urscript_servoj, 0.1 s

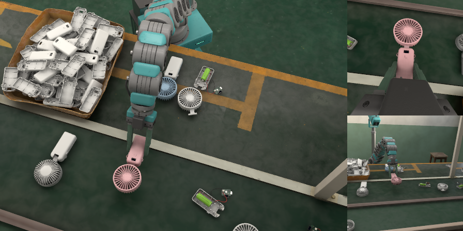R joints 7 14 13 4 -25 28 7, 671 -418 818, 41 -37 -84, -68 -74 0, 43. Torso joints 215. Camera 1127 -519 1922, -41 20 -89, 46 89 -1
servoj([0.1304, 0.2439, 0.2201, 0.0682, -0.4345, 0.4936, 0.1156])
rq_move(117)
set_torso([0.215])

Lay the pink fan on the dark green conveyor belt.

servoj([0.1032, 0.2637, 0.2541, 0.0529, -0.4311, 0.4818, 0.0604])
rq_move(143)
